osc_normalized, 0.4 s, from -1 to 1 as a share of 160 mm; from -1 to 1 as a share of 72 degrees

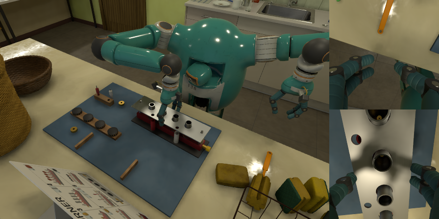R 389 -89 107, -4 0 -100, -96 29 4, 84, tips 0 -52 146, 12 49 147, -12 49 147. L 319 314 190, 0 0 -100, 3 -100 0, 32, tips 0 25 145, 12 -24 147, -12 -24 147. Base. Camera 970 66 683, -71 -21 -67, -31 95 2

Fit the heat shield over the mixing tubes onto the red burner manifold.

[-0.002, -0.004, -0.041, 0.000, 0.000, 0.000, -0.10, 0.000, 0.000, 0.000, 0.000, 0.000, 0.000, 0.000, 0.000, 0.000, 0.000, 0.000, 0.000, 0.000, 0.000, 0.000, 0.49, 0.000, 0.000, 0.000, 0.000, 0.000, 0.000, 0.000, 0.000, 0.000, 0.000, 0.000, 0.000]
